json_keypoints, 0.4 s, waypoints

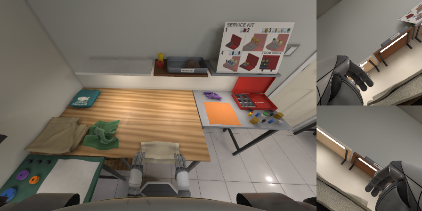R 315 -115 17, 89 2 -46, 46 1 89, 56, tips 13 15 134, 25 87 135, 7 87 136, -11 87 131. L 326 98 18, 89 -7 -46, -45 4 -89, 56, tips 13 -15 134, 25 -86 136, 7 -87 136, -11 -87 131. Base. Head 0 48. Camera 130 0 736, 67 0 -74, 0 -100 0
{"right": {"points": [208.0, -116.9, 72.3, 297.4, -115.1, -16.2, 332.0, -114.3, 51.0], "thumb": [12.8, 15.0, 133.8], "index": [24.8, 86.8, 135.5], "middle": [6.9, 86.8, 135.6], "ring": [-11.3, 87.3, 131.1]}, "left": {"points": [219.2, 106.9, 72.8, 308.4, 99.5, -15.6, 342.8, 96.6, 51.8], "thumb": [12.7, -14.6, 134.0], "index": [24.7, -86.3, 135.5], "middle": [6.7, -86.9, 135.5], "ring": [-11.4, -86.9, 131.2]}, "base": [0.0, 0.0, 0.000], "head": [-0.002, 0.839]}

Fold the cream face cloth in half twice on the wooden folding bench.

{"right": {"points": [204.9, -116.2, 81.2, 294.6, -114.3, -7.0, 328.9, -113.5, 60.0], "thumb": [12.5, 15.4, 133.8], "index": [24.7, 87.1, 135.3], "middle": [6.8, 86.0, 135.6], "ring": [-11.2, 87.3, 130.9]}, "left": {"points": [215.9, 106.9, 82.0, 305.3, 99.4, -6.2, 339.5, 96.6, 61.2], "thumb": [12.6, -15.2, 133.9], "index": [24.7, -86.5, 135.5], "middle": [6.7, -87.0, 135.5], "ring": [-11.4, -87.0, 131.2]}}
